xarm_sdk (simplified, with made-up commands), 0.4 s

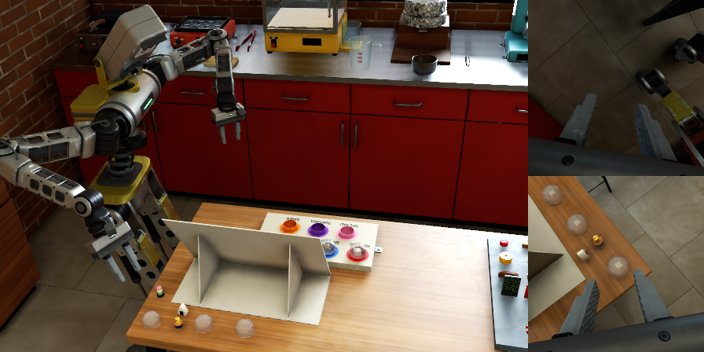R 226 -582 999, 45 -27 -85, -51 -86 0, 41. L 330 172 973, 0 0 -100, -82 -57 0, 45. Base. Camera 838 -1647 2034, -18 82 -55, 98 17 -7
right.set_servo_cartesian([225.6, -581.5, 999.5, -179.9, -31.5, -30.7])
right.set_gripper_position(319)
left.set_servo_cartesian([330.4, 172.4, 972.9, -180.0, 0.2, -55.3])
left.set_gripper_position(348)
base.move(0.0, 0.0, 0.0)

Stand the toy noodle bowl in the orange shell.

right.set_servo_cartesian([222.2, -616.1, 982.4, -179.5, -21.3, -58.8])
right.set_gripper_position(296)
left.set_servo_cartesian([330.6, 172.4, 973.2, -180.0, 0.2, -55.3])
base.move(0.1, 0.0, 0.0)
